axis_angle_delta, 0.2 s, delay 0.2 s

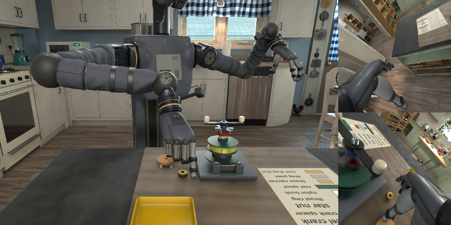R 545 -209 46, 0 0 -100, 98 -18 0, 71, tips 15 -12 123, 17 105 124, 5 43 77, -10 40 66, -22 39 60. L 378 425 211, 0 0 -100, -100 0 0, 96, tips 15 12 123, 21 -106 124, 4 -106 125, -13 -107 122, -28 -104 102. Base. Camera 989 -514 344, -83 49 -28, 51 86 0

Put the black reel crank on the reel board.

right position: 0.0 0.1 1.5; rotation: 0.00 0.01 -1.00 1.7; gripper: 5.4; thumb: 0.0 1.4 0.1; index: -0.1 -1.2 0.0; middle: 0.1 0.0 -0.3; ring: 0.0 0.0 0.0; little: 0.0 0.0 0.0
base: 0.0 0.0 0.0
